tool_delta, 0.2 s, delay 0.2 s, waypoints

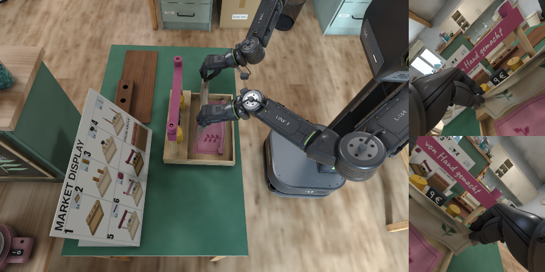R 33 735 640, -34 94 1, -94 -34 3, 0, tips 12 31 105, 21 38 104, 7 41 106, -8 36 47, -18 35 43. L 24 735 450, -35 94 1, 94 35 -4, 0, tips 12 -31 105, 21 -39 105, 3 -39 106, -9 -36 47, -18 -35 43. Base. Camera 1644, 4 88 47, 100 -4 0

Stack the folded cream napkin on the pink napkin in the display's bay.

R540495549503500500501t502519493i497494497m498492496r500500500l501499501 L458506549497499499501t502482494i497507497m501508495r501501500l500500500 B500500500
